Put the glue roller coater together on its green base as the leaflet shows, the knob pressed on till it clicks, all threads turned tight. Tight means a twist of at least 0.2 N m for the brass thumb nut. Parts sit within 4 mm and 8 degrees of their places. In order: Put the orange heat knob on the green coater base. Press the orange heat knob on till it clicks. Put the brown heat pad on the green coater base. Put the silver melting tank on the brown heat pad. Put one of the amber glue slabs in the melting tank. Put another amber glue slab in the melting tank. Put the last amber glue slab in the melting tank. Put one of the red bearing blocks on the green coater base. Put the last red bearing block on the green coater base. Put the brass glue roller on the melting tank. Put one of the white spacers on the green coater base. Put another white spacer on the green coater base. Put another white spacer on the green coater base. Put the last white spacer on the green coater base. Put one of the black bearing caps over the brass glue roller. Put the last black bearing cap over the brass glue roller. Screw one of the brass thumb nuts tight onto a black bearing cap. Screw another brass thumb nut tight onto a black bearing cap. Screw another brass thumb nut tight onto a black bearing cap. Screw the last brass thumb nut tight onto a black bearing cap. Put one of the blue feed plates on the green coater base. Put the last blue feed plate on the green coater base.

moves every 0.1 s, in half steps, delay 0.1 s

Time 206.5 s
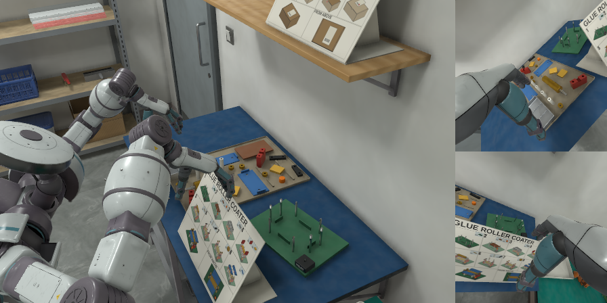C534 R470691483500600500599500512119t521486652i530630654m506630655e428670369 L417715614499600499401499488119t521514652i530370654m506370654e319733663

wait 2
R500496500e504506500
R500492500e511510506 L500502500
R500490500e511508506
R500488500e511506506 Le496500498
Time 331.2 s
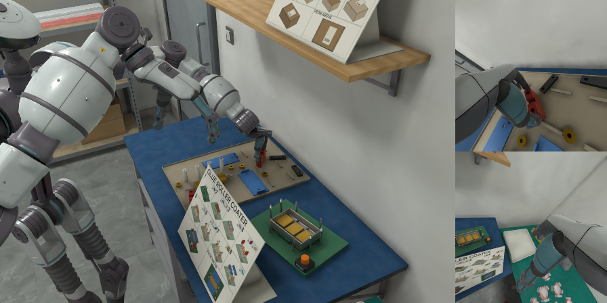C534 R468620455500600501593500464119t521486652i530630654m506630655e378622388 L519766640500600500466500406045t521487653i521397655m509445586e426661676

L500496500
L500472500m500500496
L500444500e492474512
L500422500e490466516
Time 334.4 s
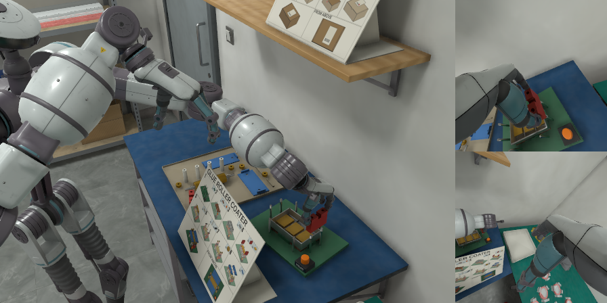C534 R468620455500600501593500464119t521486652i530630654m506630655e378622388 L558736503499600501421500438046t521487653i521397655m509444578e468666578

L500504502
L500498502
hold
hold
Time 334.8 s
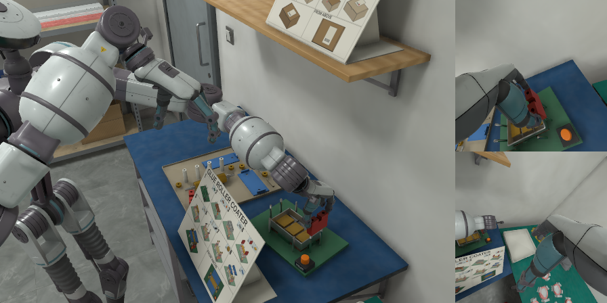C534 R468620455500600501593500464119t521486652i530630654m506630655e378622388 L559739504500600501421500438046t521487653i521397655m509444578e467667578

hold
hold
L500502502
L500508502500500502500
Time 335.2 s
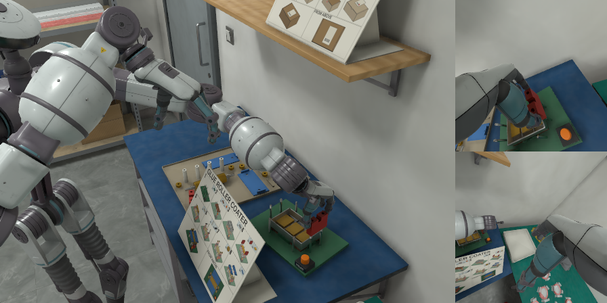C534 R468620455500600501593500464119t521486652i530630654m506630655e378622388 L559739504500600501421500438046t521487653i521397655m509444578e467668578

L500510502
L500510500
L500508500
L498508500
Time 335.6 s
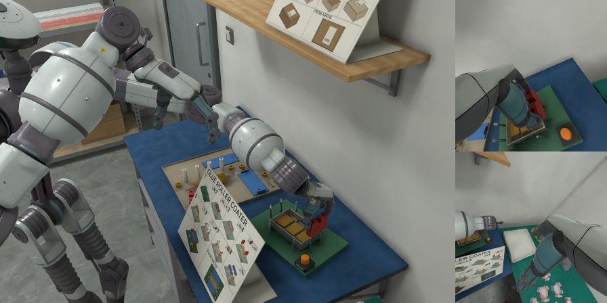C534 R468620455500600501593500464119t521486652i530630654m506630655e378622388 L559741504499600501421499438046t521487653i521397655m509444578e467669578

L500506502
L500510500
L500508500
L498508500
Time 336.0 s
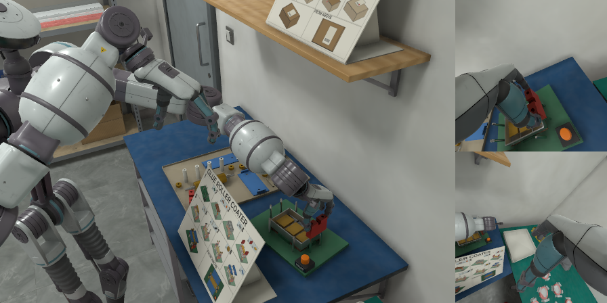C534 R468620455500600501593500464119t521486652i530630654m506630655e378622388 L559743504499600501421499438046t521486653i521396655m509444578e467670577

L498508500
L500508500
L500508500
L500508500
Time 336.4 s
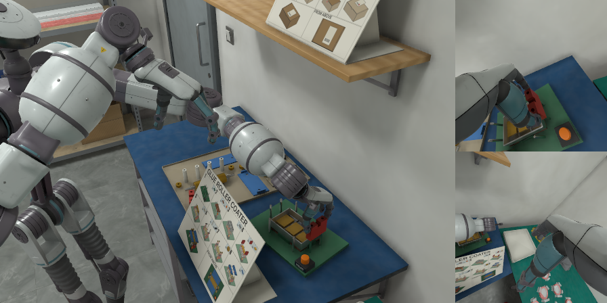C534 R468620455500600501593500464119t521486652i530630654m506630655e378622388 L559745504499600501421500438046t521486653i521396655m509444578e467671577

L500498500
L500492500
hold
hold
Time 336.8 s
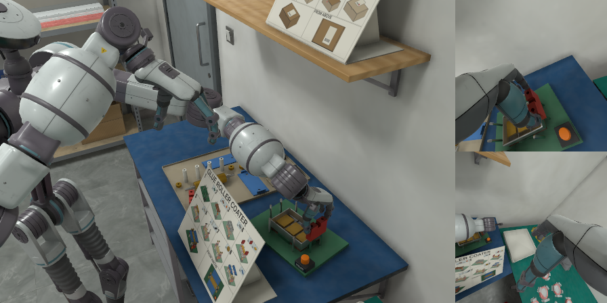C534 R468620455500600501593500464119t521486652i530630654m506630655e378622388 L559745504499600501421500438046t521486653i521396655m509444578e467671577

hold
hold
hold
L500500500
